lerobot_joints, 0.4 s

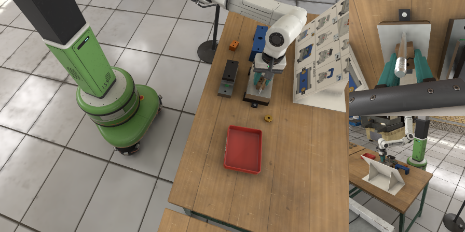R joints -53 49 75 78 -47 -93 -124, 834 74 899, 0 0 -100, -96 -28 0, 30. Torso joints 568. Base. Camera 796 -507 1561, -27 40 -87, 90 43 -8
{"j1.pos": -53.4, "j2.pos": 49.2, "j3.pos": 75.4, "j4.pos": 77.5, "j5.pos": -47.2, "j6.pos": -92.6, "j7.pos": -124.0, "grip.pos": 32, "t1.pos": 567.8, "forward.pos": 0.0, "left.pos": 0.0, "turn_left.pos": 0.0}

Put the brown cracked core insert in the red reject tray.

{"j1.pos": -53.6, "j2.pos": 51.7, "j3.pos": 72.9, "j4.pos": 82.4, "j5.pos": -49.2, "j6.pos": -98.4, "j7.pos": -126.1, "grip.pos": 0, "t1.pos": 567.9, "forward.pos": 0.1, "left.pos": 0.1, "turn_left.pos": 0.0}
